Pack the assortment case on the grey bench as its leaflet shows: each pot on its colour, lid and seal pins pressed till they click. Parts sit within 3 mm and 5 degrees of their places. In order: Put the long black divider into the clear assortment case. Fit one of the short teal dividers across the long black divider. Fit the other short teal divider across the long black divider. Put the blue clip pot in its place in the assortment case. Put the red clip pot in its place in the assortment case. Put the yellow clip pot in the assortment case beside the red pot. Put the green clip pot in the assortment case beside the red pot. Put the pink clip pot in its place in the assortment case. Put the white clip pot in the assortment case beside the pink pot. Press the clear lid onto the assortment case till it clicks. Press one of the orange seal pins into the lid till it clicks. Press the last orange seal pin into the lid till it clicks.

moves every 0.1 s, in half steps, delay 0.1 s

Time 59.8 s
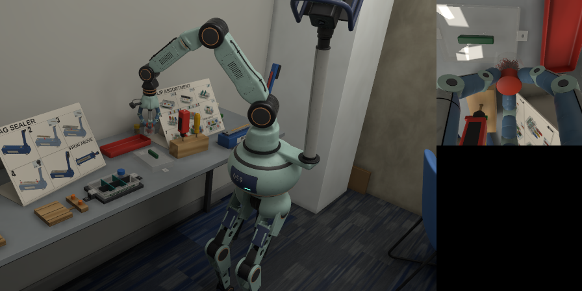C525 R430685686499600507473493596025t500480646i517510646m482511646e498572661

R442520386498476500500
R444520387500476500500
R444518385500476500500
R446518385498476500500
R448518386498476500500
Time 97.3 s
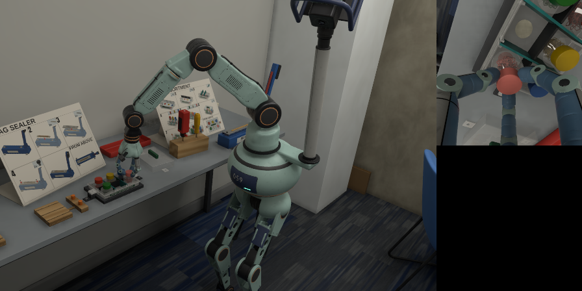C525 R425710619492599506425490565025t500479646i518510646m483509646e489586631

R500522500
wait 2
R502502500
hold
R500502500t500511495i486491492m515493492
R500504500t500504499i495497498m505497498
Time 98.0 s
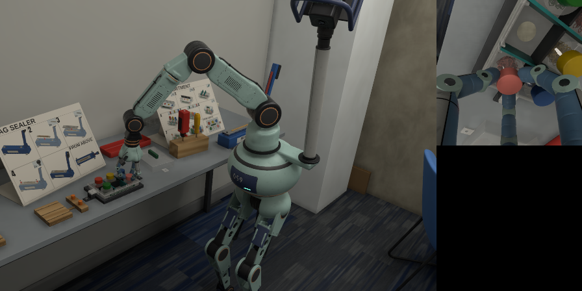C525 R425713619491599506425489565026t500479646i518510646m482510646e488588630

Rt500499500i501500500m499500500
R500502500t500497500i502501500m497501500
R500496500t500495500i504502500m496502500
R500480500t500489500i509505500m490506500
R502464500t500492500i508505500m492505500
R507458504i505503500
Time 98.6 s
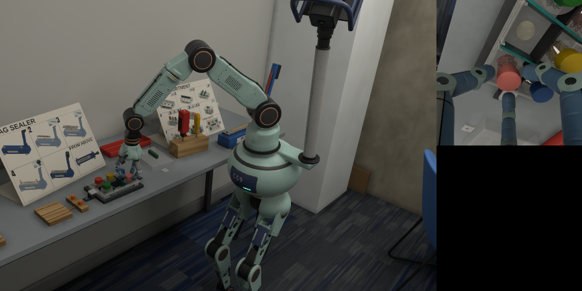C525 R425709619492599506425490565045t500469646i526514646m474514646e490585631

R518462511
R543474525t500500501m500501500
R568486540
R586490551
R596492555500500498500
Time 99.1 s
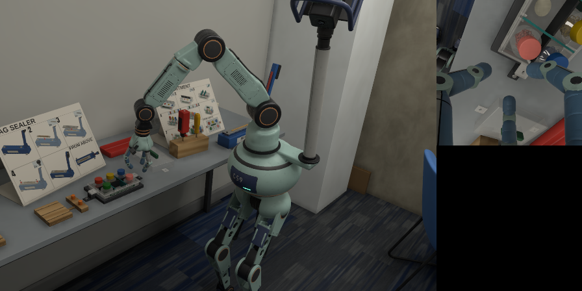C525 R439702628491599506425489565048t500468647i528515646m472516646e500574635

R590494551
R578496544
R558496533
R538498522501502496500
R518500511
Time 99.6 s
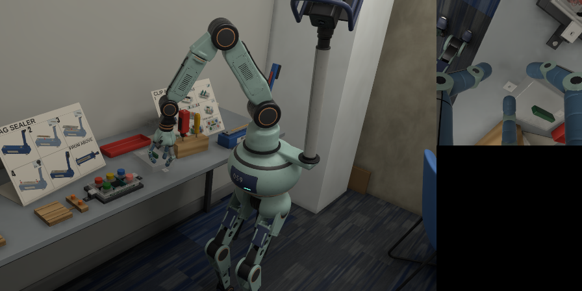C525 R458701638492600506425490565048t500468647i528515646m472516646e509566640

R505500503500500498500
hold
hold
hold
B494500500
B484500500
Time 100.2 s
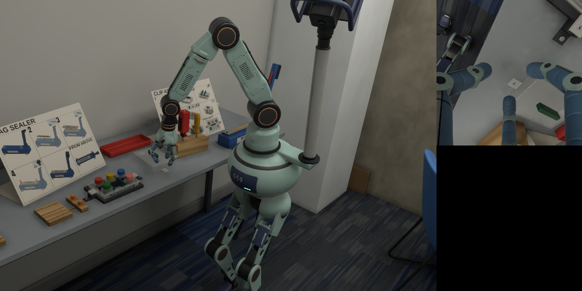C525 R459701639493600506425491565048t500468647i528515646m472516646e510566640

B471500500
B460499500
B451499500
B445499500
B439499500
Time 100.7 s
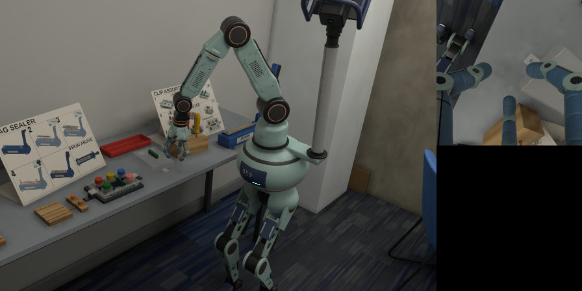C525 R474701656493600506425491565048t500468647i528515646m472516646e525566658

B436499500
B435499500
B437499500
B440499500
B447499500
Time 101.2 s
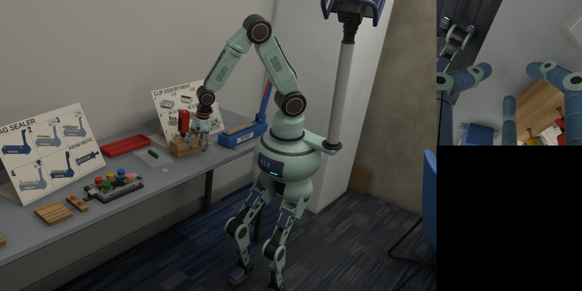C525 R496701683493600506425491565048t500468647i528515646m472516646e547566684

B455500500
B465500500
B476500500
B487500500
hold
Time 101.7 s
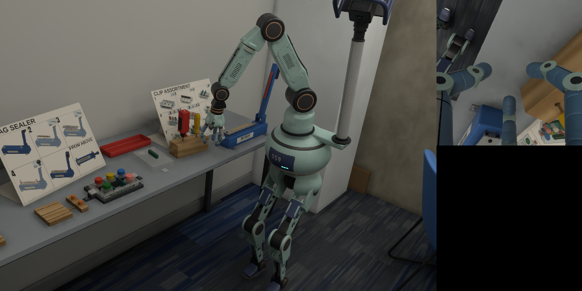C525 R508701696493600506425491565048t500468647i528515646m472516646e559566697

hold
hold
hold
hold
hold
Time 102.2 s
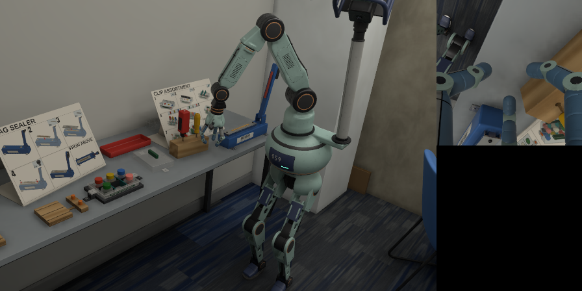C525 R507701695493600506425491565048t500468647i528515646m472516646e558566697

hold
R505498520
R513494547500498500500
R521492573
R528490596500498498500
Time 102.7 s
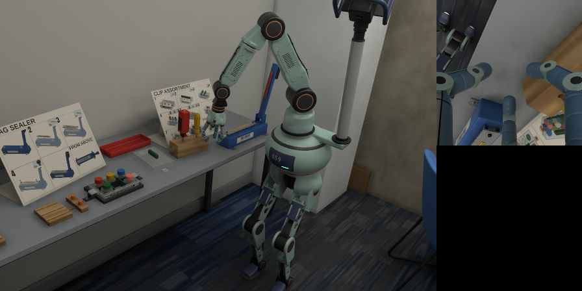C525 R510700705493600506424491564048t500468647i528515646m472516646e560564701

R530486609500496498500
R533486615
R534488620502496499500
R533490622
R531490621502496499500
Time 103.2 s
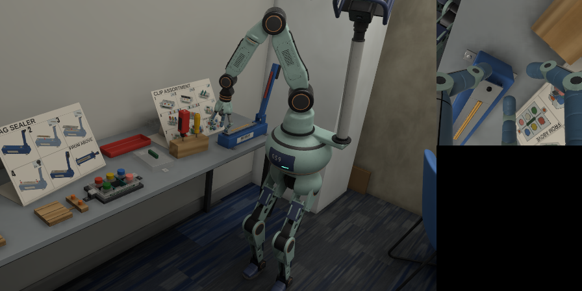C525 R519697736494600505422492562048t500468647i528515646m472516646e564561714

R531490621503496497500
R531492623503496497500
R527494622
R525496624502498499500
R523498623502496499500
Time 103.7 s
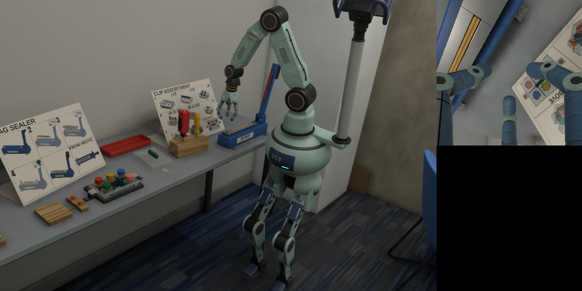C525 R526695769495600505420492559048t500468647i528515646m472516646e565562730

R518498624
R514500623503498497500
R512502627
R506506625
R497508625
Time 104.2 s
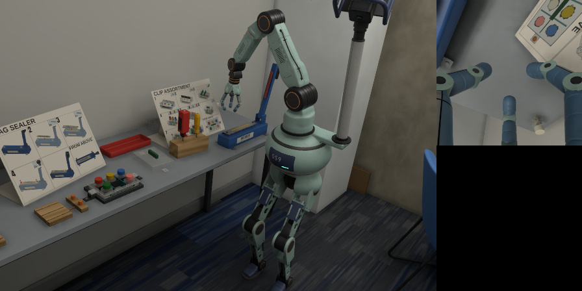C525 R530695803496600505419494558048t500468647i528515646m472516646e564569750

R490510623502502499500
R480516621500504498500
R468520620500504498500
R458522617502506499500
R451524613502508499500
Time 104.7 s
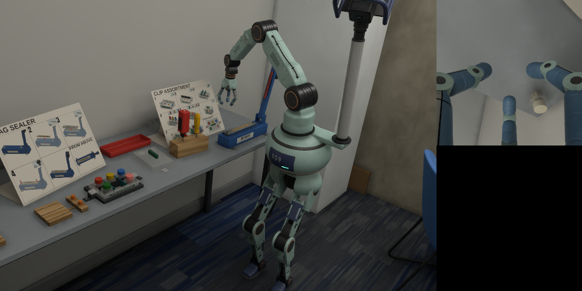C525 R524699836498600505421495561048t500468647i528515646m472516646e560587771

R448526611502508499500
R447526604502506499500
R451524589502506500500
R460520568
R473520541504502501500
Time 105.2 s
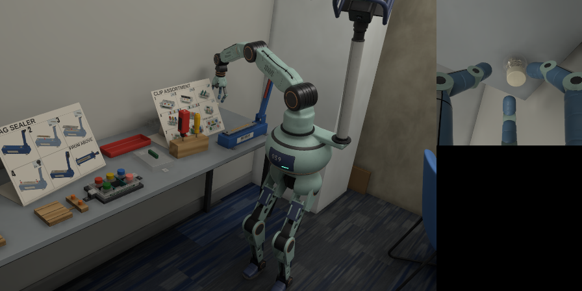C525 R511705861500600505424497565048t500468647i528515646m472516646e555617787

R487520519
R494512507
hold
hold
hold
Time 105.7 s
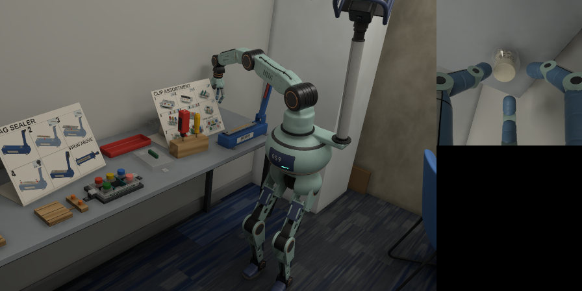C525 R509707864500600506424495565048t500468647i528515646m472516646e554623789

hold
R505512497500502500500t500506500i496498500m504498500
R509522496
R509526498t500506499i496498500m504498500
R502524499t500506499i496498500m504498500
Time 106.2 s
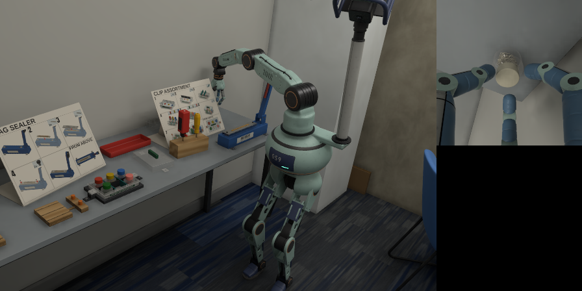C525 R511711864499600506425495566039t500474647i524514646m476514646e554623789

R500516498t500505500i496498500m503498500
Ri496498500m503498500
Rt500504500i496498500m503497500
Rt500505500i496498500m503498500
Rt500502500i496498500m504498500
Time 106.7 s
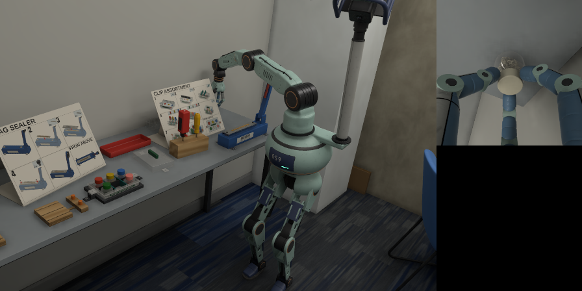C525 R511713863500600506425495566028t500480647i520511647m480512647e554624789

Rt500503498i495497498m505497498
Rt500509496i488493494m512493494
Rt500515492i481489489m519489489
Rt500516492i481489489m519489489
hold
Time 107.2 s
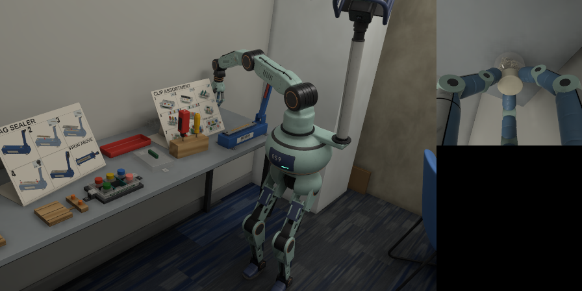C525 R511713863500600506425495566025t500481646i518510646m481511646e554624789

Rt500514493i481489489
hold
R500498500
R500488500
R503476495
R513472474500498500500
R520470452500494500500
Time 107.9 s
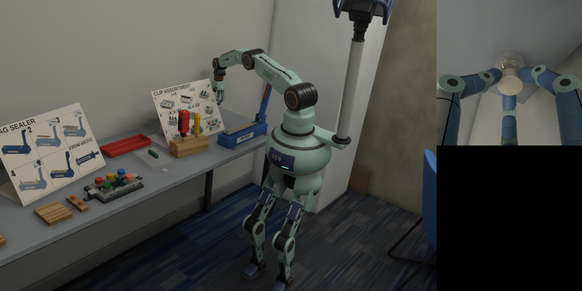C525 R511710862499600506425495566025t500481646i518510646m481511646e554617787

R531466425498490500500
R538462406499490498500
R539460394500490498500
R539460386498490500500
R535462383498492500500
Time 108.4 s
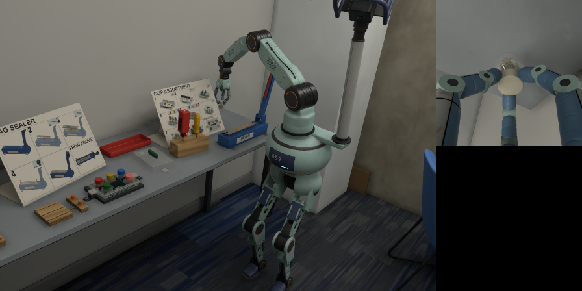C525 R521700839499600507419495559025t500481646i518510646m481511646e558587770

R529464386499492498500
R521466382
R513470382497496497500
R506472378
R498476376498500500500
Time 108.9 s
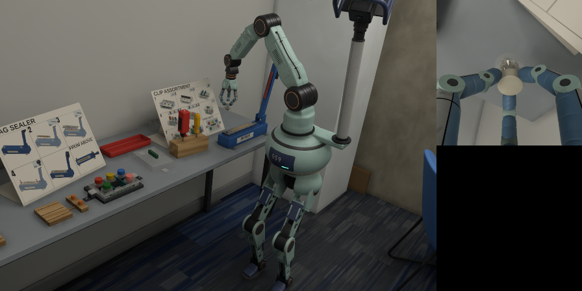C525 R527692807499600507416496554025t500481646i518510646m482511646e563568748

R492478376498504500500
R489480378498504500500
R486484375498504500500
R484486374498506501500
R481488378498506501500
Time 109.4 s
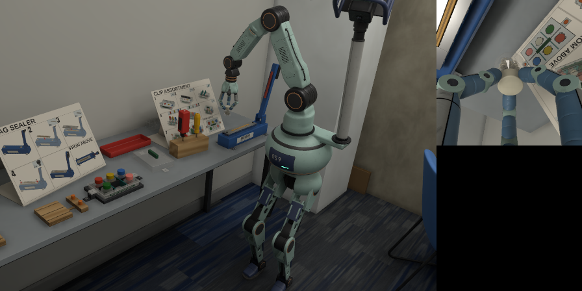C525 R525686773499600507418495557025t500481646i518510646m481511646e569559726

R481490378498506500500
R482498376496508499500
R484506376496508501500
R485514379498506501500
R487522379498506501500
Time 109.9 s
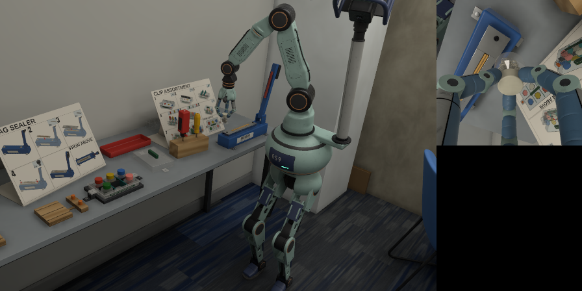C525 R521686739499600507422495562025t500481646i518510646m481511646e573557712

R489528388498508501500
R494530400498508500500
R494524424
R496516451496502501500
R496508476
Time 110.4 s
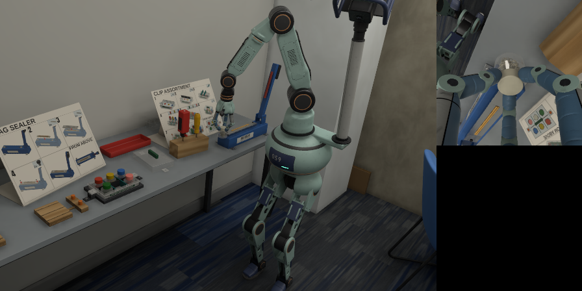C525 R520693714499600507425495566025t500481646i518510646m481511646e569559704

hold
hold
hold
hold
B501500500
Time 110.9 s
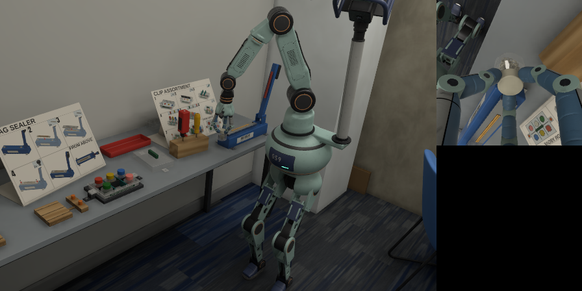C525 R519693712499600506425495566025t500481646i518510646m481511646e569559704

B505500500
B512500500
B521500500
B530500500
B538500500
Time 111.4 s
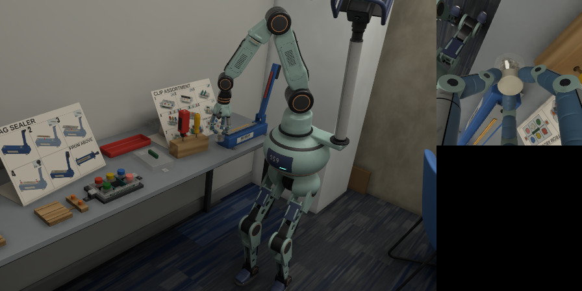C525 R514693706499600505425495566025t500481646i518510646m481511646e563559698

B544500500
B551500500
B557500500
B562500501
B565499501
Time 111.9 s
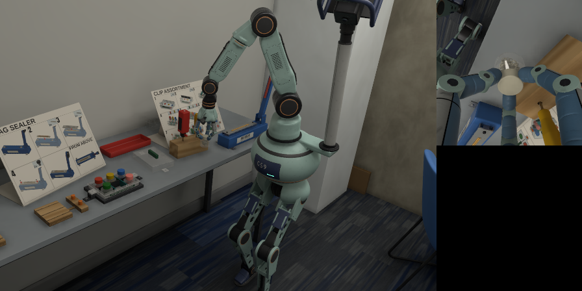C525 R497693687499600505425495566025t500481646i518510646m481511646e549559682

B568499500
B569500500
B570500500
B568500500
B566500500
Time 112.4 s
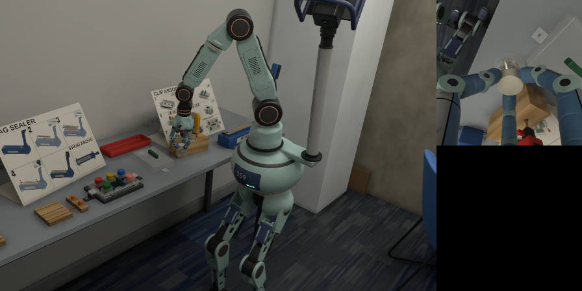C525 R469693656499600506425495566025t500481646i518510646m481511646e519559648

B564500500
B559500500
B555500501
R502500500 B548500501
B542500500
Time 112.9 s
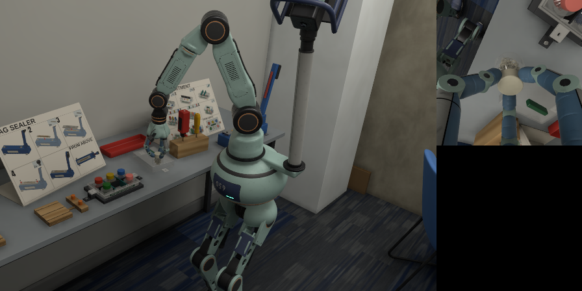C525 R448694632499600506425495566025t500481646i518510646m481511646e498559624

B535499500
B527499500
B518500500
B509500500
hold
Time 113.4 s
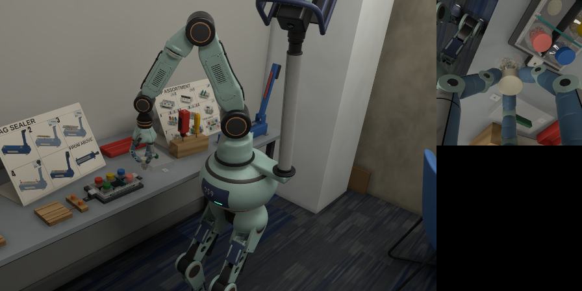C525 R440694622499600506425496566025t500481646i518510646m481511646e489559615

hold
hold
hold
Ri481488489m518490491
hold
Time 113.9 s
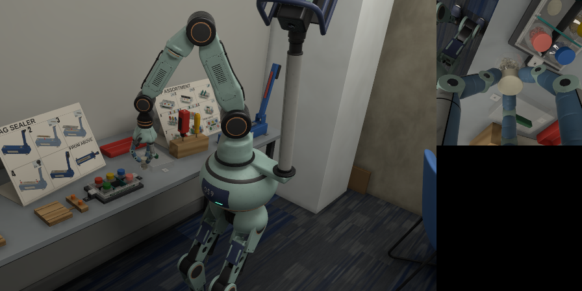C525 R440693622499600506425495566025t500481646i518510646m482511646e489559615

hold
R485500492
R468502482
R448504468498500500500
R434504461
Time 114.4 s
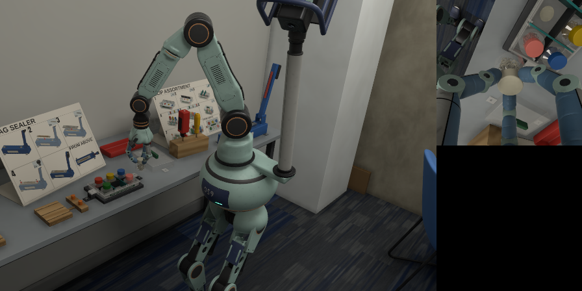C525 R434694619499600505425496566025t500481646i518510646m482511646e485561613

R426504459498498501500
R430504460498498501500
R444506467
R460510478498500501500
R480516489
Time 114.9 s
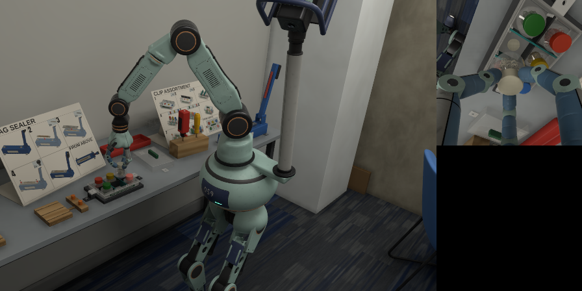C525 R417696609499600504424497565025t500481646i518510646m482511646e475568610

R495518497
R500514500
hold
hold
hold
R500514498i480489488m517489491
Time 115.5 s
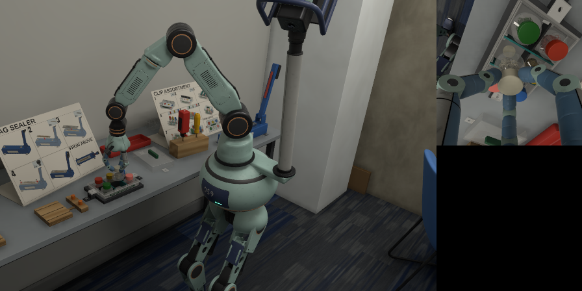C525 R416698609499600503424497565025t500481646i518510646m482511646e473569610

R500532498502500500500
R500542498
R500542500
R502538500
R502532500500500502500
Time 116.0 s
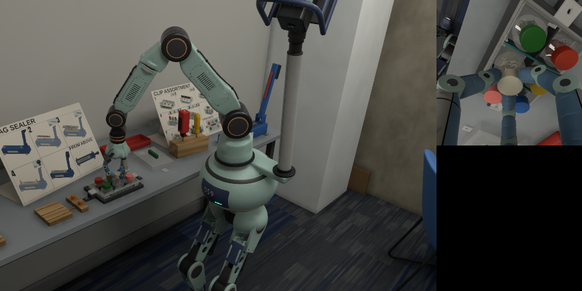C525 R416707608498600504424496565025t500481646i518510646m481510646e467575608

R500526500
R500520500
R500512500
hold
hold
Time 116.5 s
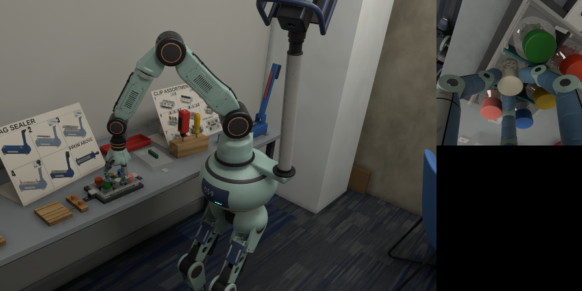C525 R416713608498600504424496565025t500481646i518510646m481510646e464577608

R500502500t500507497i490494495m510495496
Rt500499500i499500500m501500500
Rt500498500i502501500m498501500
R500496500t500496500i503502500m496502500
R500478500t500493500i505503500m494503500
R500460502t500493500i505503500m495503500
R505458514500494500500m498502501
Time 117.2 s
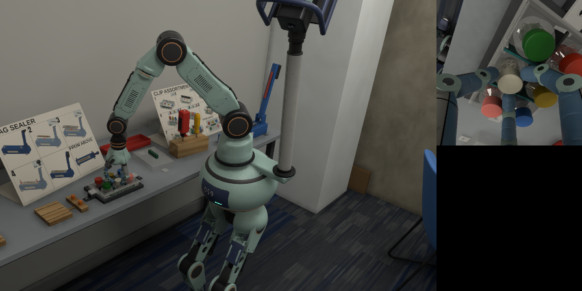C525 R416710608498600504424496565036t500475646i522513646m476513646e467574608

R510468527500484498500t500498501
R517484554500466498500
R528498579499452496500
R533504597499442496500
R535506606500438498500
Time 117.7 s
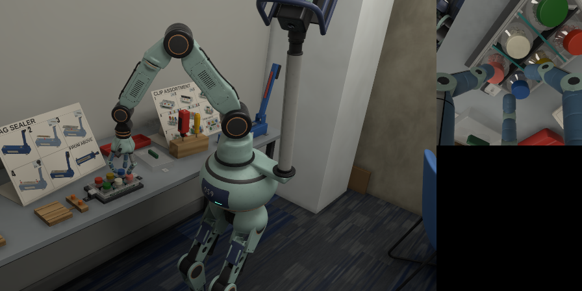C525 R421704622499600503409498541042t500471647i525515646m475515647e471570617

R537504606500436498500
R537502606501434496500
R535502606501436496500
R537502606500436498500i500500501
R537502606500434498500
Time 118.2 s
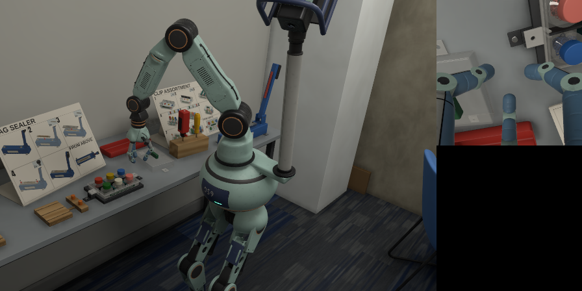C525 R430705648499600501401499488042t500471647i525515646m475515647e472569629

R536504602500438498500
R530504588500446498500
R524506570500456498500
R514512543500472498500
R507516520502488499500
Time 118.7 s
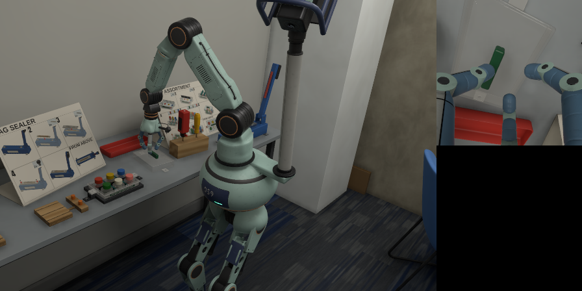C525 R439706675500600499422499437042t500471647i525515647m475515647e473571645

R502510509502496499500
hold
hold
hold
R500512500500500502500t500506500i495497500m505497500
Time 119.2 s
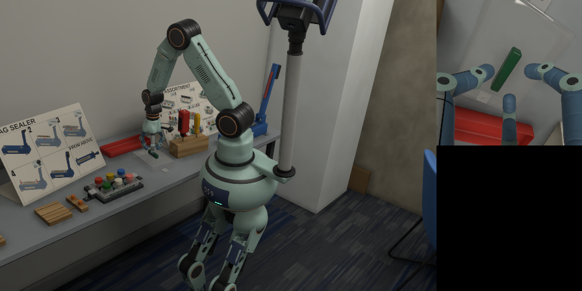C525 R440708677501600500424501435042t500471647i525515647m475515647e473571646

R501524502500498502500
R501528504t500506500i495497500m505497500
R500522502t500506500i495497500m505497500
R500514500t500506500i495497500m505497500
Rt500506500i495497500m505497500
